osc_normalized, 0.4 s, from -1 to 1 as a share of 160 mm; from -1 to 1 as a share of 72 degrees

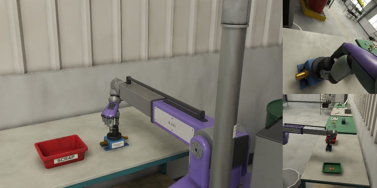R 741 -170 93, 1 -1 -100, -41 91 -2, 17, tips 23 19 122, 14 71 123, 7 33 70, -8 28 64, -17 31 56. Camera -368 817 759, 65 -70 -31, -73 -68 1

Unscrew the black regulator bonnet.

[-0.023, -0.009, -0.001, 0.009, 0.013, -0.068, 0.58, 0.013, -0.187, 0.056, -0.025, 0.170, 0.043, 0.000, 0.000, 0.000, -0.005, 0.000, 0.009, -0.004, 0.002, -0.002]
